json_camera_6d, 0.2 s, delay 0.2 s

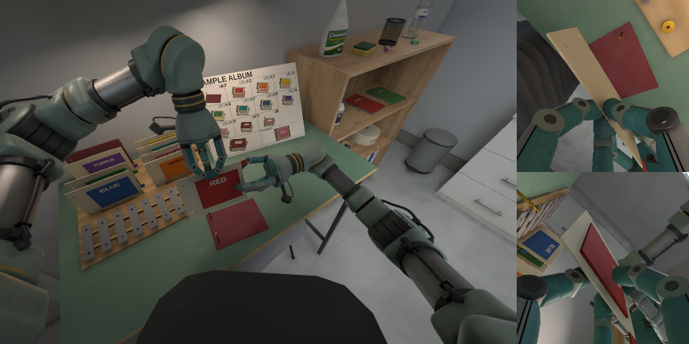R -51 27 532, -91 30 -29, 11 -50 -86, 20, tips 0 -18 147, 16 9 147, -16 9 147. L -115 1 479, 11 83 54, -40 -46 79, 0, tips 0 8 146, 5 -3 146, -6 -3 146. Base. Camera 559, 0 -68 -73
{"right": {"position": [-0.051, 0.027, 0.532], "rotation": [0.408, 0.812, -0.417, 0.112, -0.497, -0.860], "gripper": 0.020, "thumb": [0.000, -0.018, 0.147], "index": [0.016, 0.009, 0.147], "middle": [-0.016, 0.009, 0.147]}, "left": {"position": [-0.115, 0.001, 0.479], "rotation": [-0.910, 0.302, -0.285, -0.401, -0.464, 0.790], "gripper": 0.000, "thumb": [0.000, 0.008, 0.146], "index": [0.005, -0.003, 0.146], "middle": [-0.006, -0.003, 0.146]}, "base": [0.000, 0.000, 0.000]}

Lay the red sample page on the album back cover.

{"right": {"position": [-0.053, 0.028, 0.532], "rotation": [0.408, 0.813, -0.416, 0.112, -0.497, -0.861], "gripper": 0.000, "thumb": [0.000, -0.009, 0.147], "index": [0.009, 0.005, 0.147], "middle": [-0.009, 0.005, 0.147]}, "left": {"position": [-0.115, 0.001, 0.479], "rotation": [-0.910, 0.301, -0.285, -0.401, -0.464, 0.790], "gripper": 0.019, "thumb": [0.000, -0.013, 0.132], "index": [-0.015, 0.013, 0.128], "middle": [0.014, 0.013, 0.128]}, "base": [0.000, 0.000, 0.000]}
